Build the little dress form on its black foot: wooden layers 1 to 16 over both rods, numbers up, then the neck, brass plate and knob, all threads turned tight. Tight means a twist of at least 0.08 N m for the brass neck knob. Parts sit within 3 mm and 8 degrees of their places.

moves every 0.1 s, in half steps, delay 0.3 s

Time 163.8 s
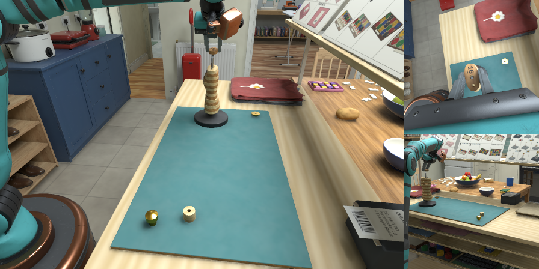C531 R509545467506585552599500489030

hold
R497496495
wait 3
R499502498
R496506499
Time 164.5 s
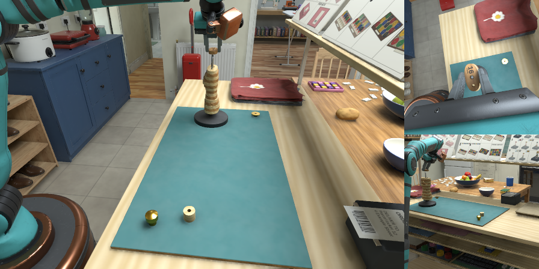C531 R509545467506585552599500489030

R496510499
R496510499
R499506498
R499502498
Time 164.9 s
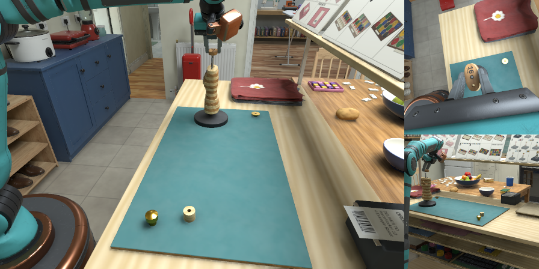C531 R509546467506585552599500489030

hold
hold
hold
R499510498
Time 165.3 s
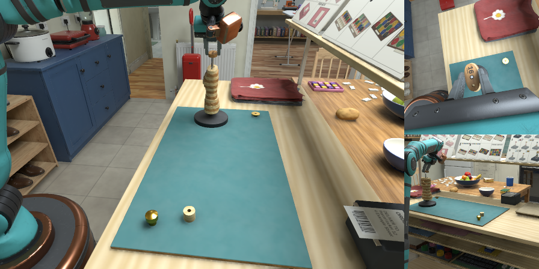C531 R509547467506585552599500489030

R499522498
R499536498
R499542498
R499538498
R498526500
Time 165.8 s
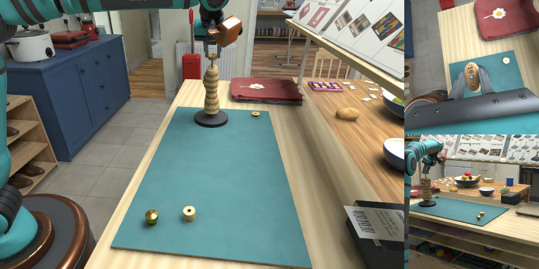C531 R509551467506585552599500489030

R498512500498500500500
R498506500498500500511
hold
hold
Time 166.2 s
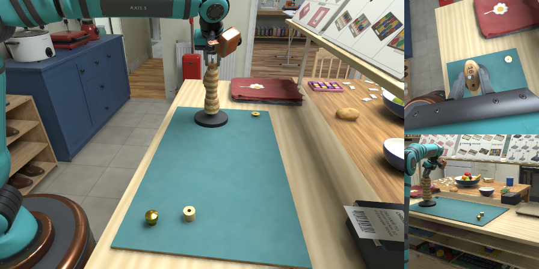C531 R509558467506586551599500489031

hold
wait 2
R494494474
R492492447
R487500408
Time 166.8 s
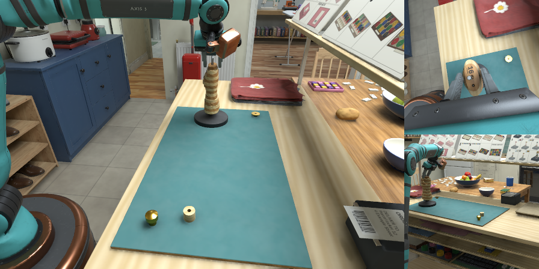C531 R509558467506586551599500489041

R482514385
R479532370
R480542368498500501503
R481550368496500501500
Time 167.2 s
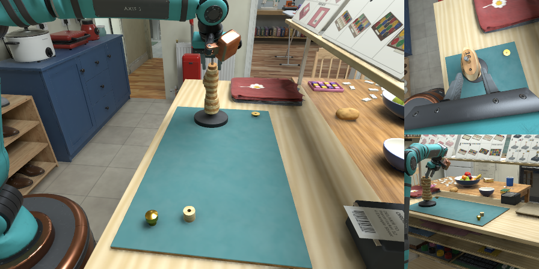C531 R507559452506586551599500489041

R484550369
R483548368496502501500
R483546366496502501500
R482542366
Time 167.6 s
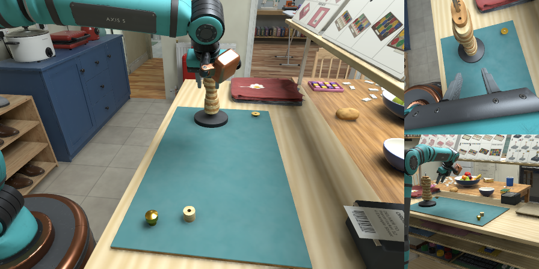C531 R503569424506586550599500489044

R482542366496500499500
R479542365
R479544367496500501500
R478546367496502501500
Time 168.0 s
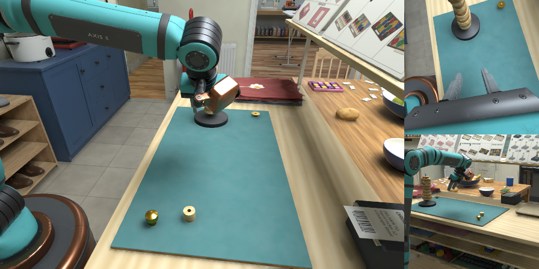C531 R500577398506587549599500488044

R481546368
R479546367
R478548369
R479548374
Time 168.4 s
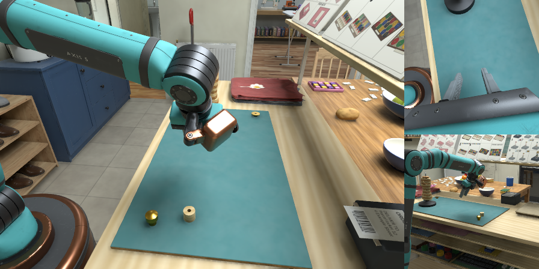C531 R497585376506587548599500487044

R481546380
R484536404
R488524431
R492512465
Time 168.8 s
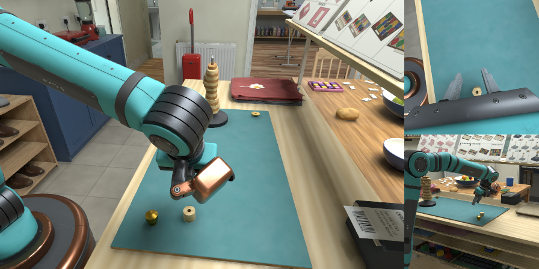C531 R493595352506587548599500487044

hold
hold
hold
R500498502498500500500
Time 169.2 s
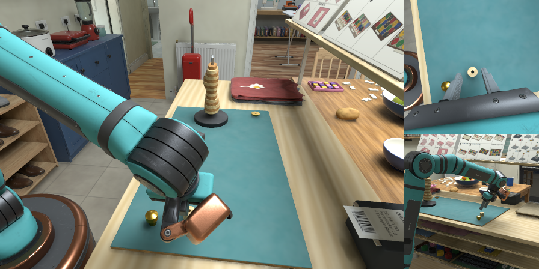C531 R491598342506588548599500487044

hold
hold
R498516508
R501536513
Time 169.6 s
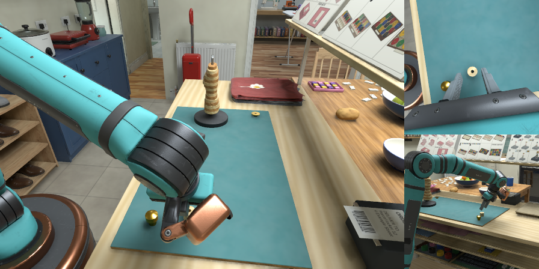C531 R491598342506588547599500487044

R501544513
R500536508
R497524503
R498516501
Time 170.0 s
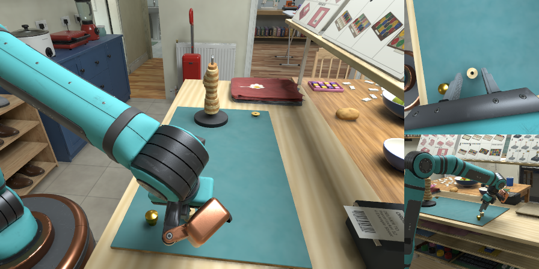C531 R492604344506588547599500487044

R498508501
hold
hold
R500496502500500500472
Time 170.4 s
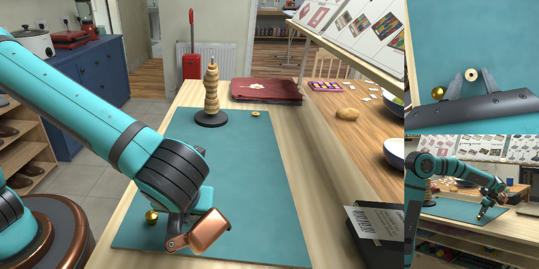C531 R492608344506588547599500487044

hold
hold
hold
hold
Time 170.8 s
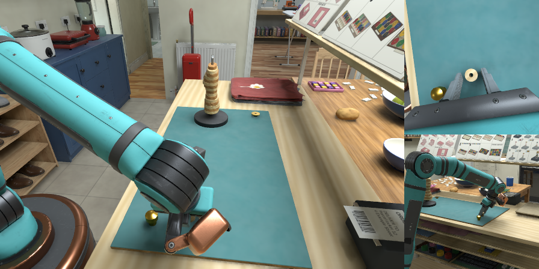C531 R492608344506588547599500487025

R498498501500500500491
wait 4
R497496503
hold
R499496504
hold
hold
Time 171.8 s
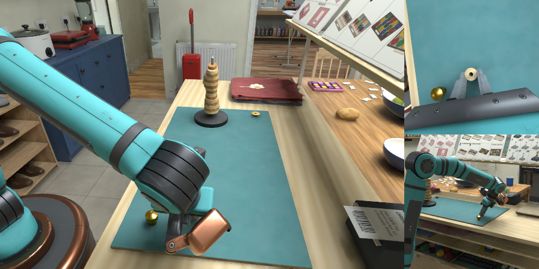C531 R492608345506588547599500487024

R498498501
R499484506
R498460516
R501432539
R504414573
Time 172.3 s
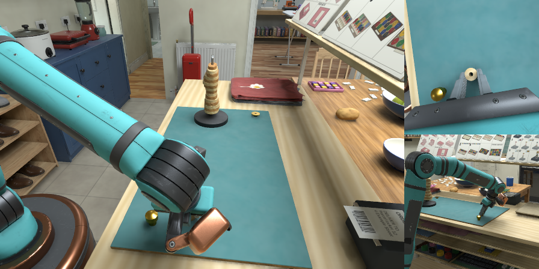C531 R492608345506588547599500487024

R509408603
R513412621500498500500
R515418628500496500500
R518424631502494500500
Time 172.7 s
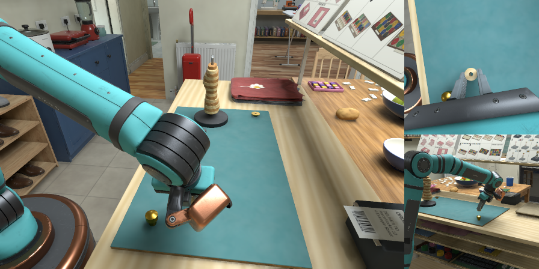C531 R493596354506588547599500487024

R518424631502494501500
R521426633502494499500
R523426632502494499500
R524428633502494499500
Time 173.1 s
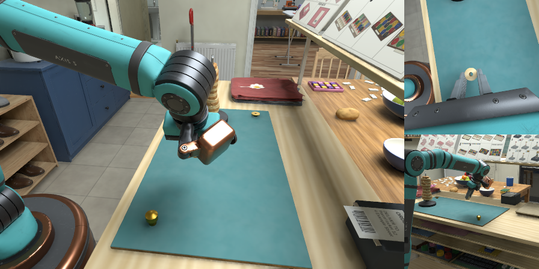C531 R496579381504589546600500491024

R524428631502494501500
R525428632502494501500
R523428634503494499500
R521430634503492499500
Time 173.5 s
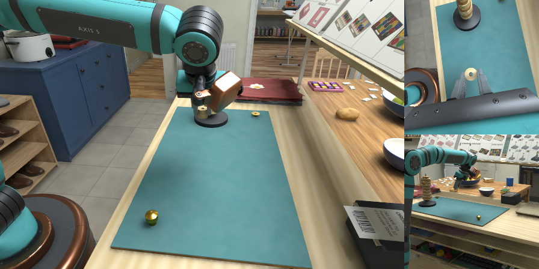C531 R501565406503589546600500494024

R517434636503492499500
R516438638502492501500
R513444640502494501500
R509454639502494501500
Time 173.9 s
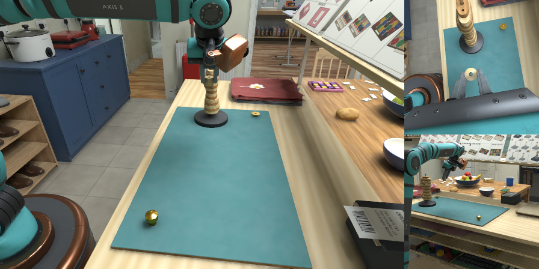C531 R505554428501589547600500499024

R505468623503494499500
R504484597
R504494561
R501498527502498501500
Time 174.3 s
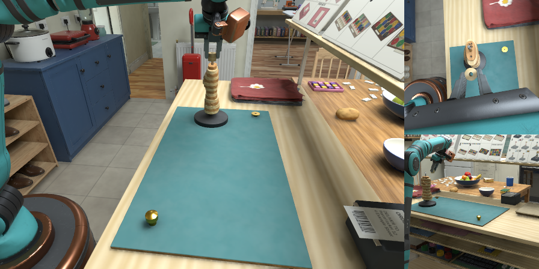C531 R507544455498589546600500503024

R499498506
hold
hold
hold
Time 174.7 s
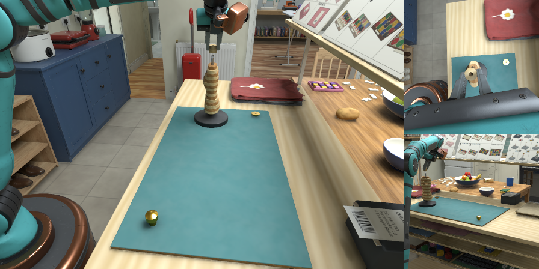C531 R508543466498588547600500505024

hold
R498498495
R499498493
hold
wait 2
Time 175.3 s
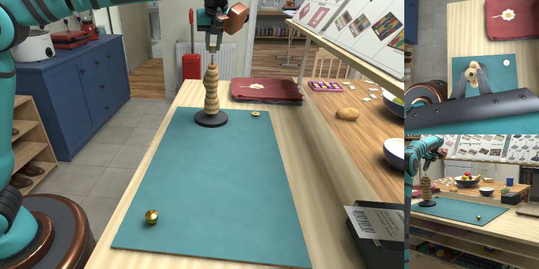C531 R508543465497588547600500505024

R496500498
R496504498
R498508499
R498512499
hold
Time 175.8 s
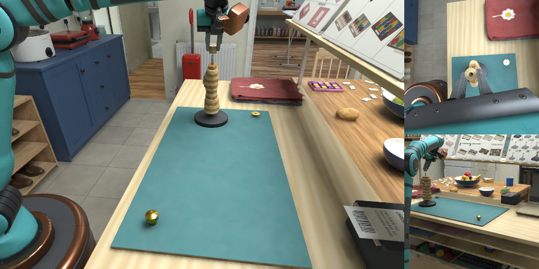C531 R508544465497588547600500505024

R496502498
hold
hold
hold
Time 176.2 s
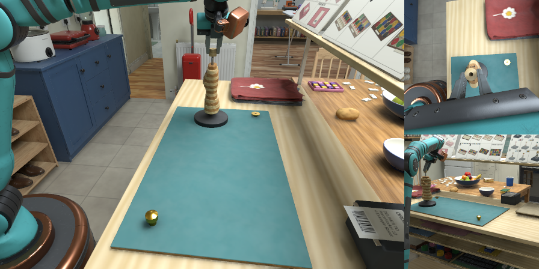C531 R508546465497588547600500505024

R499514497
R499530497
R498538499
R496532498
R496518498
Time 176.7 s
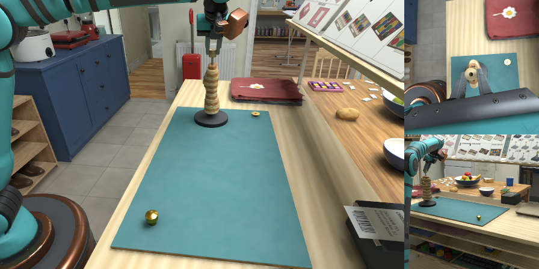C531 R508549465497588547600500505024

R499508497501500498511
hold
R499498497500500500500
hold
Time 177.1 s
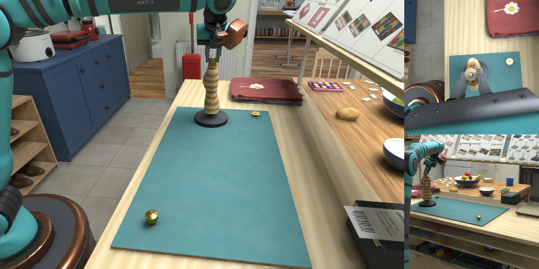C531 R508553465498588547600500505032

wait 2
R503482484
R514470469
R539480458
R565508459500502500515
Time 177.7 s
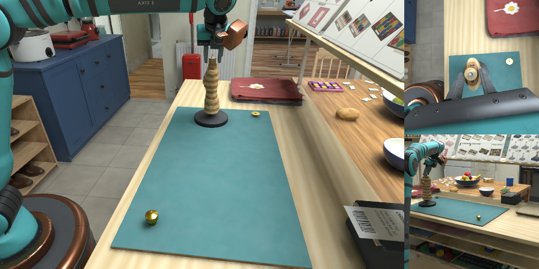C531 R508553465497588547600500505035

R590546475500506500500
R603574495500510500500
R602594520500512500500
R596602536500514500500
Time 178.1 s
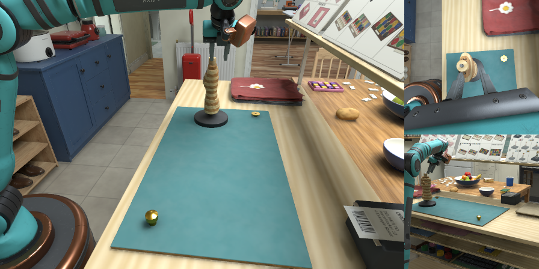C531 R517552458498588547600500504050

R584606549501514498500
R576610552501514498500
R569616550501512498500
R566614544500510500500
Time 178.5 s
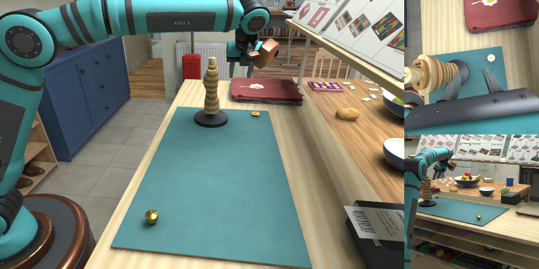C531 R539573464502588547600501495050

R552594528500508500500
R537566515
R519530506
R506510502501502498500
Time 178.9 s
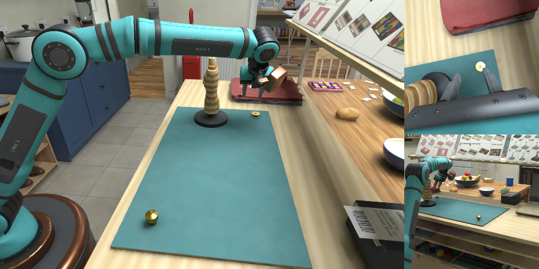C531 R551593471504588547599501489050

hold
hold
R499496498
R500508502
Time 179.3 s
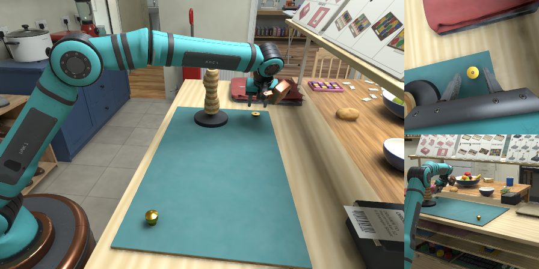C531 R554600473506588547599500487050

R500526508
R500540510
R499540506
R500530502
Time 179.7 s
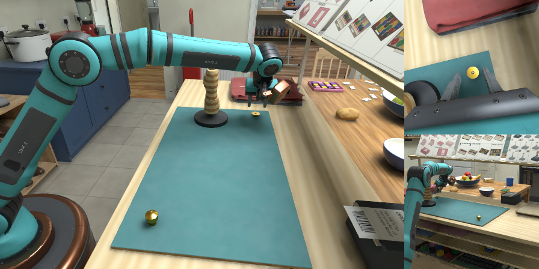C531 R554602474506588547599500487050

R498520500
R498512500
hold
hold
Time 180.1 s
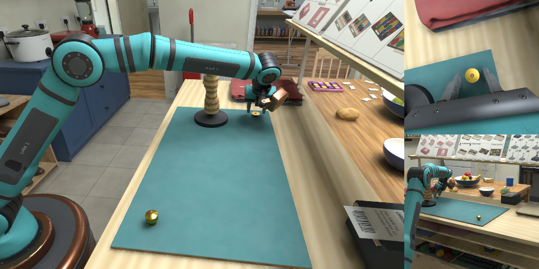C531 R555608475506588547599500487050

R499496498500500500473
hold
hold
hold
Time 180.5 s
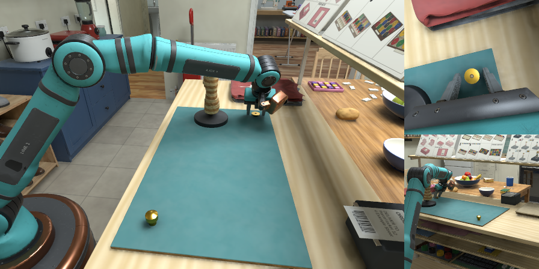C531 R555609475506588547599500487049

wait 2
R493470496500498500500
R485438494500494500500
R466400489501486498500
R447378483500476500500
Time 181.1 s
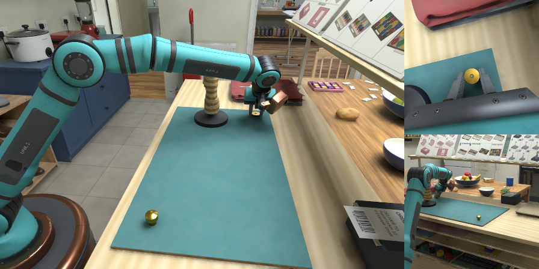C531 R555609475506588547599500487033

R433362480500468500500
R430360483500462500500
R430358487500462500500
R428360488501462503500
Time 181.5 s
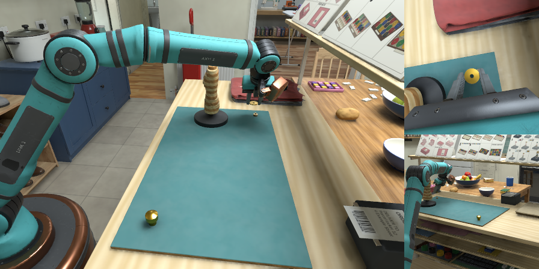C531 R547591473501588547600500498033

R423362487501460503500
R413372485502458501500
R396394483500456500500
R386420480500456500500
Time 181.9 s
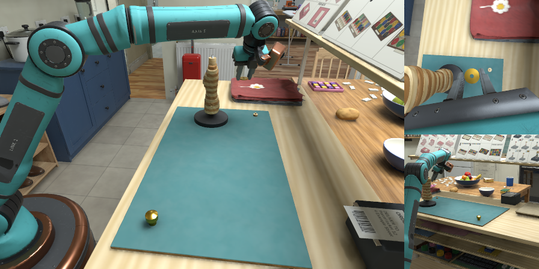C531 R534564470490588546597500523033

R398460482500466503500
R424490487500480503500
R458504492
R482502496500496500500
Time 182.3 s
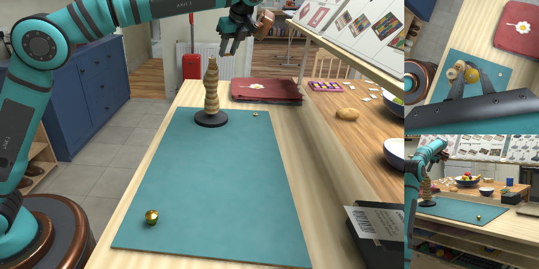C531 R515546467478589541587499549033

hold
hold
hold
R498500497
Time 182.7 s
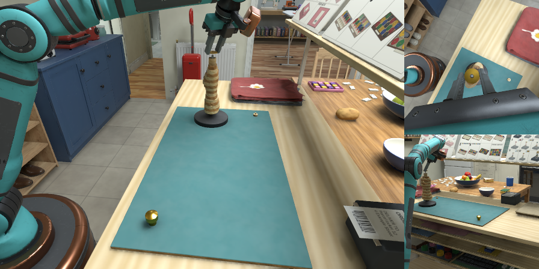C531 R508546466475588539584500554033

R498504497
R498508497
R499510498
R499508498
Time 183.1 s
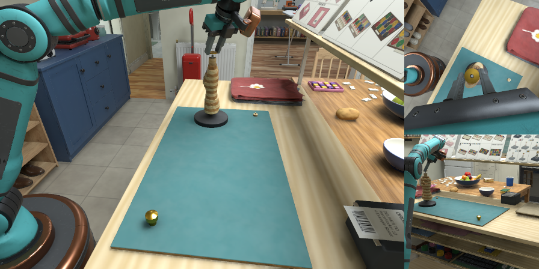C531 R508547466474588539584500554033

hold
hold
hold
R498502497
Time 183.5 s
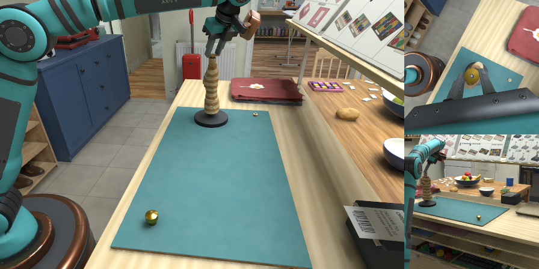C531 R508549466474588539584500554033

R498508497
R498508497
R497504500500500500511
hold
hold
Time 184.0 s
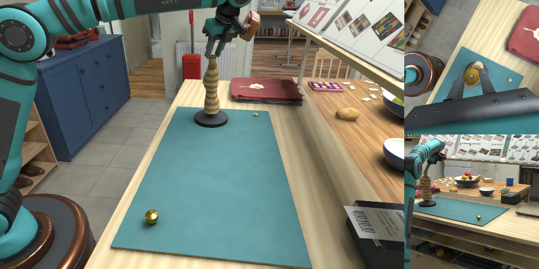C531 R508550466474588539584500554033

hold
R498496497
hold
hold
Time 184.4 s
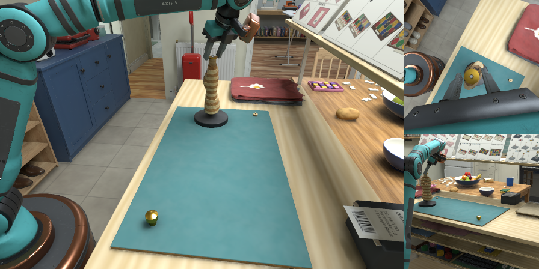C531 R508551466474588539584500554044

R500488476499496498500
R502482447499490498500
R492490408495474496500
R480506381492458491500
R466522362487444487500
R457532356485434483500
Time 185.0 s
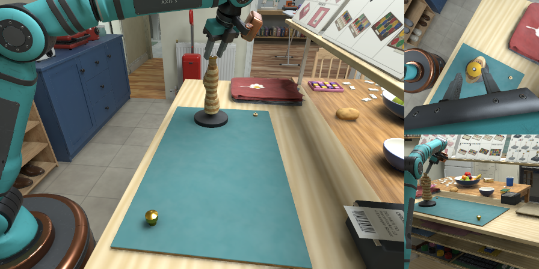C531 R507549455472590535577500563044

R453542355485428482500
R451548359488426480500
R451552360491426478500
R451554363493426477500
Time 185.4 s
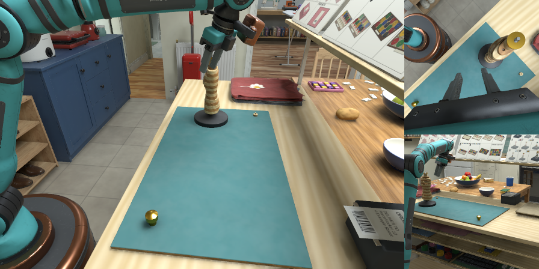C531 R501555431471594517549499587044

R452556364496424478500
R454558365497422480500
R457560366500422482500
R460562369502422483500
